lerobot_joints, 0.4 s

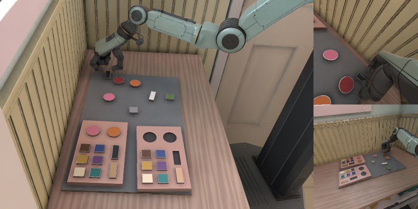R joints 28 32 66 18 -65 -31, 723 -256 36, 0 -1 -100, 100 1 0, 16, tips 22 31 129, 23 82 131, 8 52 89, -14 49 79. Torso joints 631. Camera 782 713 706, -21 -73 -65, -98 20 9
{"j1.pos": 27.8, "j2.pos": 31.7, "j3.pos": 65.6, "j4.pos": 18.0, "j5.pos": -64.8, "j6.pos": -31.2, "grip.pos": 14, "thumb_x.pos": 22.0, "thumb_y.pos": 31.5, "thumb_z.pos": 128.7, "index_x.pos": 22.7, "index_y.pos": 81.7, "index_z.pos": 131.0, "middle_x.pos": 8.2, "middle_y.pos": 52.1, "middle_z.pos": 89.2, "ring_x.pos": -13.8, "ring_y.pos": 48.5, "ring_z.pos": 79.2, "t1.pos": 631.5}

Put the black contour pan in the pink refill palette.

{"j1.pos": 28.1, "j2.pos": 32.7, "j3.pos": 61.7, "j4.pos": 20.3, "j5.pos": -63.0, "j6.pos": -35.8, "grip.pos": 14, "thumb_x.pos": 21.9, "thumb_y.pos": 31.6, "thumb_z.pos": 128.7, "index_x.pos": 22.4, "index_y.pos": 81.5, "index_z.pos": 130.9, "middle_x.pos": 8.2, "middle_y.pos": 52.1, "middle_z.pos": 88.7, "ring_x.pos": -13.8, "ring_y.pos": 48.5, "ring_z.pos": 79.3, "t1.pos": 631.5}
